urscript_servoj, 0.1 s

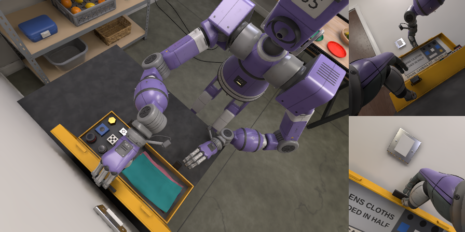R joints 79 22 -45 87 5 -55 48, 727 -94 1070, 60 7 -80, 80 1 60, 13, tips 15 34 124, 21 61 125, 4 61 125, -13 61 122. L joints 21 35 -50 114 -85 -42 104, 450 62 875, 83 -19 -53, -51 12 -85, 66, tips 15 -6 125, 21 -88 125, 4 -87 125, -12 -88 121. Torso joints 449. Base. Camera 718 -11 1663, -44 -13 -89, -64 74 21
servoj([1.3801, 0.3881, -0.7781, 1.5121, 0.0816, -0.9639, 0.8445]) # right
rq_move(222) # right
set_thumb([0.015, 0.034, 0.124]) # right
set_index([0.021, 0.061, 0.125]) # right
set_middle([0.004, 0.061, 0.125]) # right
set_ring([-0.013, 0.061, 0.122]) # right
servoj([0.3693, 0.6042, -0.8752, 1.9871, -1.4748, -0.7409, 1.8099]) # left
rq_move(80) # left
set_thumb([0.015, -0.006, 0.125]) # left
set_index([0.021, -0.088, 0.125]) # left
set_middle([0.004, -0.087, 0.125]) # left
set_ring([-0.012, -0.088, 0.121]) # left
set_torso([0.449])
set_base([0.000, 0.000, 0.0000])

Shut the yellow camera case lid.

servoj([1.4339, 0.3877, -0.7738, 1.4963, 0.2437, -1.0715, 0.7745]) # right
rq_move(196) # right
set_thumb([0.015, 0.024, 0.126]) # right
servoj([0.3699, 0.6043, -0.8746, 1.9876, -1.4733, -0.7404, 1.8093]) # left
set_thumb([0.015, -0.007, 0.125]) # left
set_middle([0.004, -0.088, 0.125]) # left
